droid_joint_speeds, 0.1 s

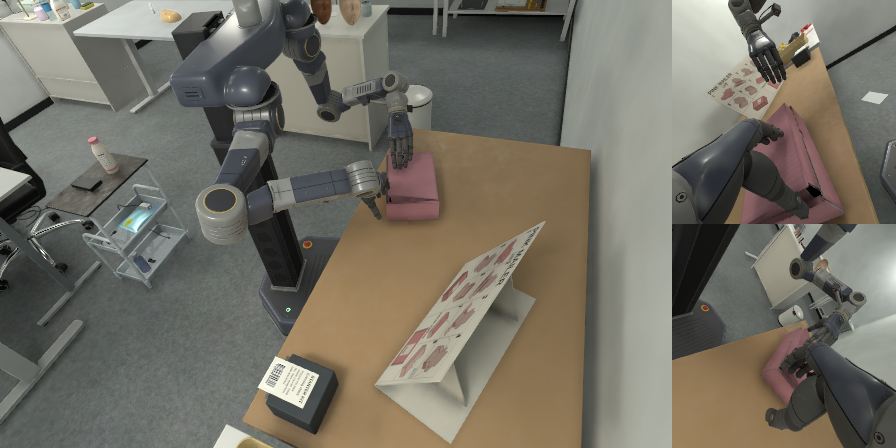R joints 84 84 -104 113 117 -59 -91, 347 -215 930, 24 9 -97, -23 97 3, 62, tips 15 8 124, 21 86 126, 4 85 125, -12 86 121, -28 88 109. L joints 59 21 -71 107 65 -86 -55, 377 56 883, 2 -22 -98, -14 96 -22, 96, tips 15 12 123, 21 -105 125, 4 -106 125, -13 -107 121, -28 -104 102. Torso joints 589. Base. Camera 478 -989 1694, -22 66 -72, 98 18 -13

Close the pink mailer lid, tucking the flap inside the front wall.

[0.00, 0.00, 0.00, 0.00, 0.00, 0.00, 0.00, 0.35, 0.000, 0.000, 0.000, 0.000, 0.000, 0.000, 0.000, 0.000, 0.000, 0.000, 0.000, 0.000, 0.000, 0.000, 0.000, -0.40, 0.37, -0.02, 0.03, -0.25, -0.13, 0.44, 0.00, 0.000, 0.000, 0.000, 0.000, 0.000, 0.000, 0.000, 0.000, 0.000, 0.000, 0.000, 0.000, 0.000, 0.000, 0.000, 0.000, 0.000, 0.000, 0.00]
